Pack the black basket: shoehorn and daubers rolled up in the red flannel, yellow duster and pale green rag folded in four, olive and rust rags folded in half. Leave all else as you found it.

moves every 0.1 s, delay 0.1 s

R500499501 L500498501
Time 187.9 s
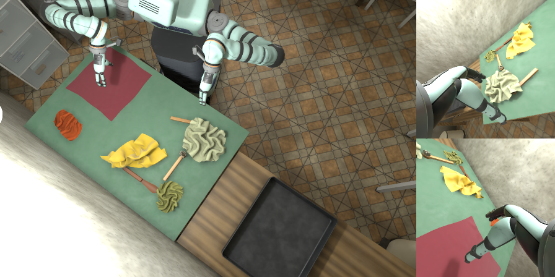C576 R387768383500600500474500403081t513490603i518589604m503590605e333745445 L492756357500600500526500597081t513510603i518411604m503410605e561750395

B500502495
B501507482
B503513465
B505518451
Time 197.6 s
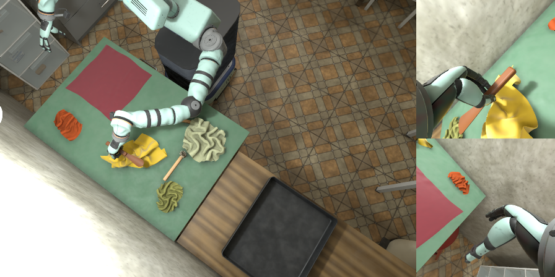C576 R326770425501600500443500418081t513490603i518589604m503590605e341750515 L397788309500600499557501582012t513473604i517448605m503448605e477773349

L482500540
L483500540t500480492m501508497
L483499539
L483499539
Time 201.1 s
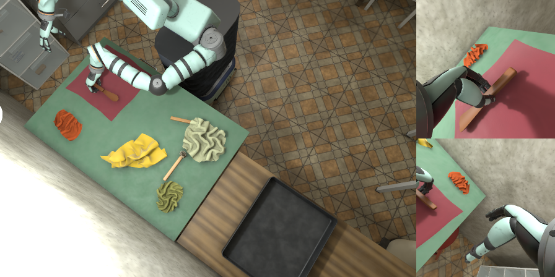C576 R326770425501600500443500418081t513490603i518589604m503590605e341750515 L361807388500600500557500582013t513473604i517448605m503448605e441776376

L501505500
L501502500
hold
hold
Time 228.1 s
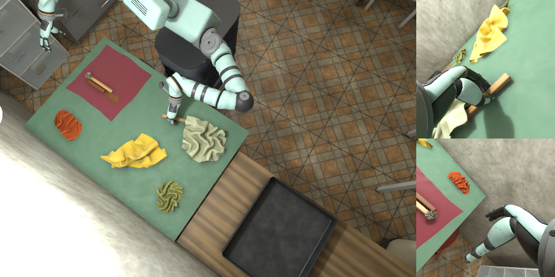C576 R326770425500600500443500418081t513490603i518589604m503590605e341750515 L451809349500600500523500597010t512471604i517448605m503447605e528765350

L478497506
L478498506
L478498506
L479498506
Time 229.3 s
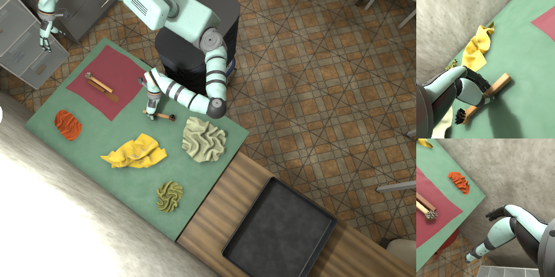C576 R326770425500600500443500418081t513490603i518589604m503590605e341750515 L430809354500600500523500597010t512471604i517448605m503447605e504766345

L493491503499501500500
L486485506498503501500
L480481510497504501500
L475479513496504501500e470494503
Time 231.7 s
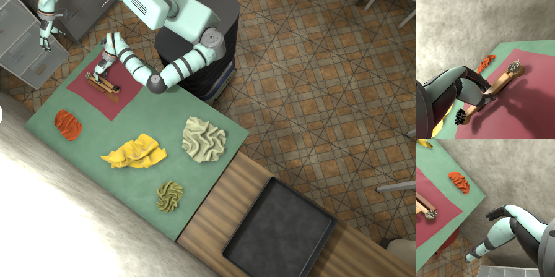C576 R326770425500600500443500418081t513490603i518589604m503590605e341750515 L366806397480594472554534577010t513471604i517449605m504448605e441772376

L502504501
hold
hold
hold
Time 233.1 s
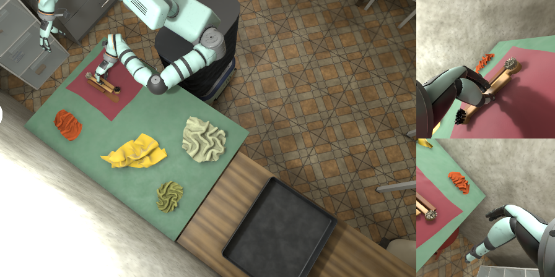C576 R326770425501600500443500418081t513490603i518589604m503590605e341750515 L366808397480594472554534577011t513472604i518448605m504447605e441773375

Lt500501500i499499500m500499500
Lt500501500i499498500m500498500
Lt500502500i500498500m500498500
Lt500506500i500496500m500496500
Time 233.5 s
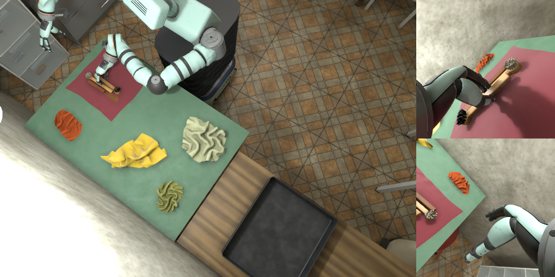C576 R326770425501600500443500418081t513490603i518589604m503590605e341750515 L366808397480594472554534577016t513474605i517446606m504445605e441773375

Lm500496500
Lt500503500i500498500m500498500
Lm500500501
hold
Lm500501500
hold
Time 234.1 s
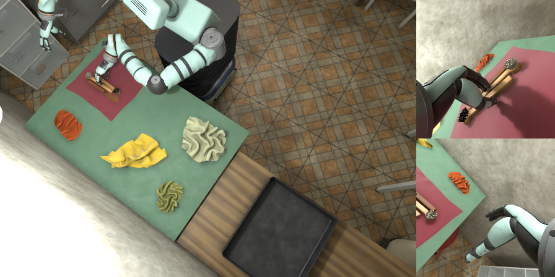C576 R326770425501600500443500418081t513490603i518589604m503590605e341750515 L366808397480594472554534577023t513478605i518443606m504443605e441773375

hold
L503491501501500500500
L504484502501500499500
L505479503502500498500
L505478503
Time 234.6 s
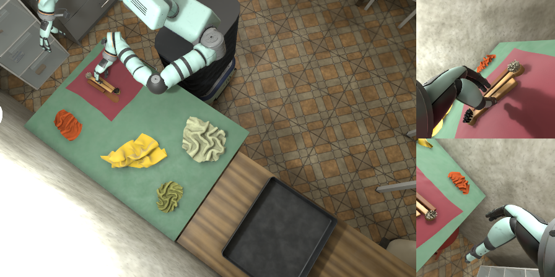C576 R326770425501600500443500418081t513490603i518589604m503590605e341750515 L367803398482595474555532577023t513478605i518443606m504443605e442770375

L504485502
hold
hold
hold
R501504492t500505501i500495501m500494500 L503495494502499499500t500502500i500499500m500498500
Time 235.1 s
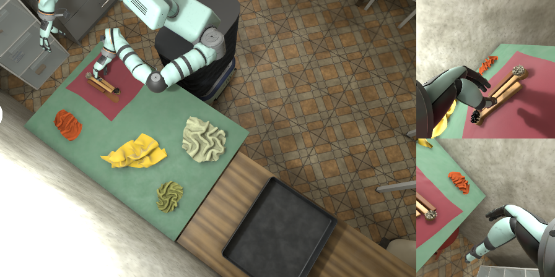C576 R326770425501600500443500418081t513490603i518589604m503590605e341750515 L368799399482595474555531578023t513478605i518443606m504443605e442767375

R501510483t500511501i500489501m500489500 L505491487504499498500
R501514476t500511501i500488501m500488500 L506489482505500497500
R501517472t500512500i500489500m500488500 L506488479505500496500
R502519470500500501500t500511500i500489500m500488500 L506488476505500496500
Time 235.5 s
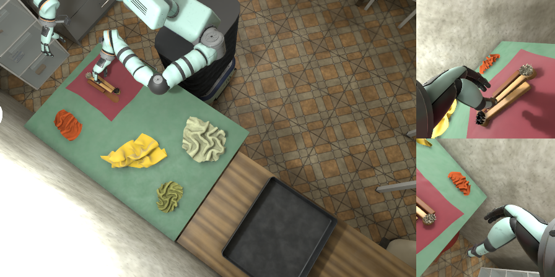C576 R325775417501600500443500418065t513500605i518577606m503578605e337752506 L369796392486597480555525580026t513480605i518442606m504441605e446766370

R502521469t500512500i500489500m500488500 L507490473506500496500
R502523470t500512500i500489500m500488500 L509494469506500496500
R502523473t500511500i500490500m500489500 L510498466506500496500
R503522477t500503499i500497499m500499499 L509504464505500497500
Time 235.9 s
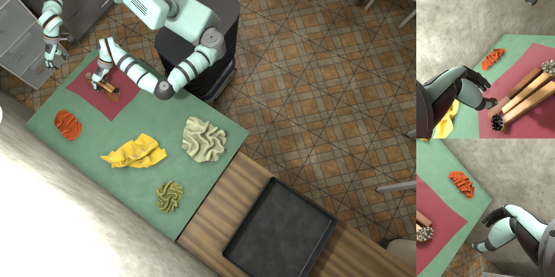C576 R325786403500600500443500418037t513514605i518564606m503564605e334756495 L372793380492599489557514581026t513480605i518442606m504441605e453768363

R504521481t501514497i500490498m500495499e497508481 L509508464504500497500
R503518485t500502500i500498500m500498500 L509510467504500497500
R503516488t500506500i500496500m500497500 L508509470503500498500
R503514490t501516495i499489497m500493498 L507508473502500498500
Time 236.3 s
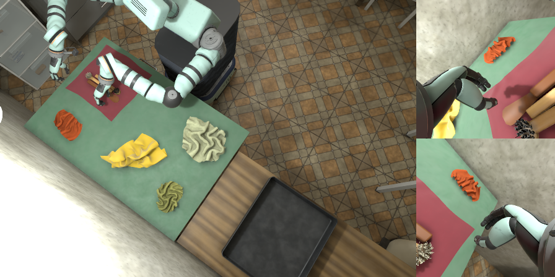C576 R326795395500600500443500418023t513522604i518557605m504559605e333759488 L376798365497600496557505582026t513480605i518442606m504441605e459773358

R503512491t500498500i500501500m500500501 L507507477502500498500
R503510492t500494501m500501501 L506507481502500499500
R502508494 L505505484502500499500
R502504497 L504502491
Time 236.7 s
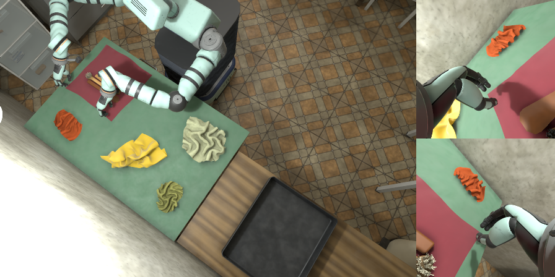C576 R327801391500600500443500418021t513523604i518557605m503558605e333762485 L378802355500600499558501582026t513480605i518442606m504441605e463776356

R502500499
hold
hold
R501505500 L501505500
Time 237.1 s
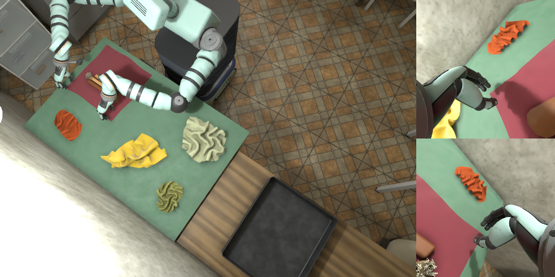C576 R327802390500600500443500418025t513520604i518558605m503558605e333762484 L378802353500600500558500582026t513480605i518442606m504441605e463776356

R501512500 L501512500
R501513501 L501513501
R501510501 L501511501
R501508501 L501508501
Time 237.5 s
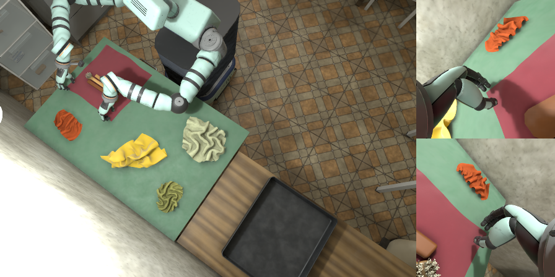C576 R327808390500600500443500418025t513520604i518558605m503558605e332764485 L378807353500600500558500582026t513480605i518442606m504441605e464780356

R502506500 L501505501
L501503501
hold
hold
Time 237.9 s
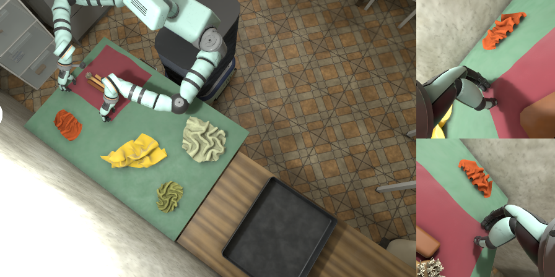C576 R327810390500600500443500418025t513520604i518558605m503558605e332765484 L378810353500600500558500582026t513480605i518442606m504441605e464781356

hold
Li500499500
R501499501t500504500i500496500m500495500 Lt500494500i500506500m500505500
R502499502 L502498501
Rt500504500i500496500m500495500 L503498502t500494500i500506500m500505500
R502498502t500504500i500496500m500495500 L503499502t500495500i500507500m500505500
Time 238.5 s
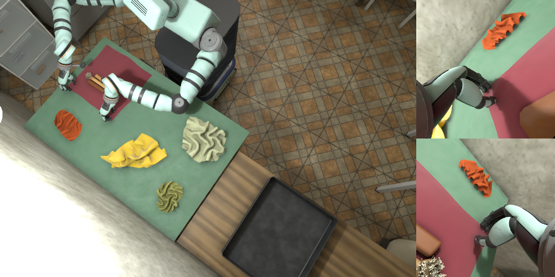C576 R327810391500600500443500418018t513523604i518554605m503554605e332765485 L378810354500600500557500582016t513475605i518447606m504446605e464781356

R503498503i500496500m500495500 L503499502t500495500i500506500m500505500
Rt500504500i500496500m500495500 L503499503t500495500i500507500m500505500
R502499502t500504500i500496500m500495500 L503499503t500495500i500508499m500505500
R502499502i500496500m500495500 L503499502t500494500i500508499m500505500
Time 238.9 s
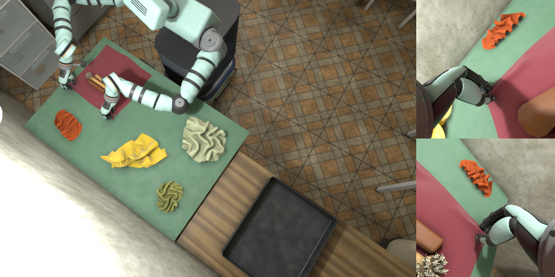C576 R328810391500600500443500418009t513527604i518550605m504548605e332765486 L379810355500600500558500582005t513470605i518453606m504451605e464781355

R502498502t499504500i500496500m500495500 L502499502t500494500i500508498m500505500
Rt499504500i500495500m500495500 Lt500494500i500507498m500505500
Rt500504500i500495500m500495500 Lt500492499m500505500
Rt500504500i500495500m500494500 Lt500497499m500506500
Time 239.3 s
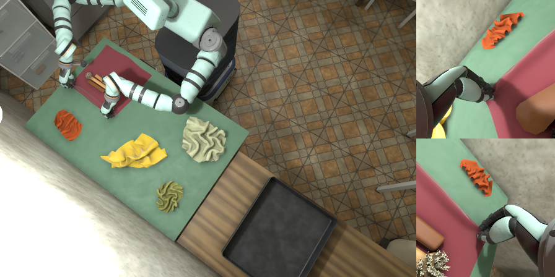C576 R328810392500600500443500418000t513531605i518545605m503543606e332765486 L379810355500600500558500582000t512467606i519458606m504456606e464781355

Rt500505500i500495499 Lt501494498i499503499m500502499
Rt500506499i500494498 Lt502480493i498511495m500506496
Rt500505499i500498499 Lt504467486i497519491m501509494
Rt502518493i499489496m501492496 Lt506460478i496524486m501512492
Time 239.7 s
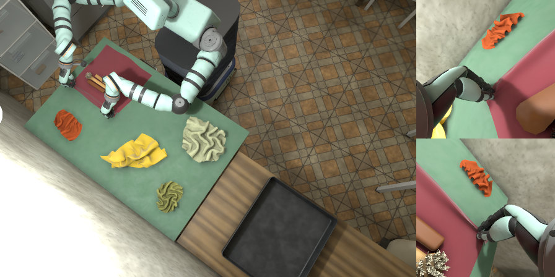C576 R328810392500600500443500418000t512531606i518543605m503541607e332765486 L379810355500600500558500582000t512465605i519460605m504457606e464781355

Rt504530485i497481491m501488493
Rt505537479i496476487m501486491
Rt505537479m501486491 Lt507467480
Ri496478487 Lt507470482i497518489m501511494
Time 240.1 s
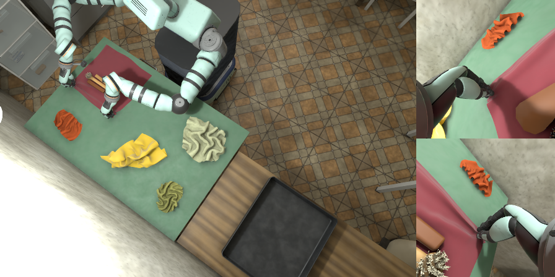C576 R328810392500600500443500418000t512532605i518541605m504540606e332765486 L379810355500600500558500582000t510457603i517464603m503459605e464781355

hold
Lt507471482
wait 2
R502496501499500501500 L502495501499500501500
R503492503497500502500 L503491502497500502500
R504488504496500503500 L504488504496500503500
